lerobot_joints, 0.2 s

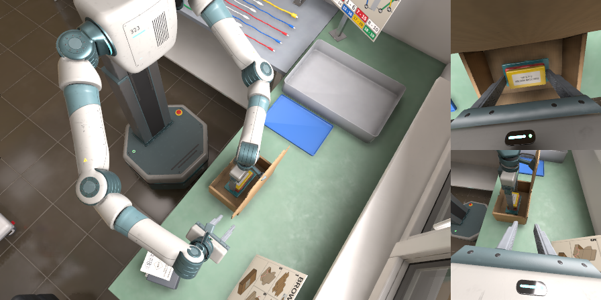R joints 71 37 -67 51 114 -85 -85, 742 -269 1031, -6 68 -73, 100 7 -1, 45. L joints 61 3 -73 68 57 -92 63, 645 -53 874, 0 0 -100, 5 -100 0, 111. Torso joints 827. Base. Camera 851 -450 2123, -25 32 -91, 74 67 4
{"right_j1.pos": 71.3, "right_j2.pos": 37.2, "right_j3.pos": -66.8, "right_j4.pos": 50.9, "right_j5.pos": 113.8, "right_j6.pos": -85.3, "right_j7.pos": -85.1, "right_grip.pos": 35, "left_j1.pos": 60.7, "left_j2.pos": 2.6, "left_j3.pos": -72.7, "left_j4.pos": 68.1, "left_j5.pos": 56.9, "left_j6.pos": -92.1, "left_j7.pos": 63.3, "left_grip.pos": 87, "t1.pos": 827.4, "forward.pos": 0.0, "left.pos": 0.0, "turn_left.pos": 0.0}

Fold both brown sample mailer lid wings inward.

{"right_j1.pos": 71.2, "right_j2.pos": 37.2, "right_j3.pos": -66.8, "right_j4.pos": 51.0, "right_j5.pos": 113.8, "right_j6.pos": -85.3, "right_j7.pos": -85.1, "right_grip.pos": 35, "left_j1.pos": 61.5, "left_j2.pos": 3.3, "left_j3.pos": -72.2, "left_j4.pos": 70.5, "left_j5.pos": 57.4, "left_j6.pos": -93.6, "left_j7.pos": 64.0, "left_grip.pos": 87, "t1.pos": 827.5, "forward.pos": 0.0, "left.pos": 0.0, "turn_left.pos": 0.0}
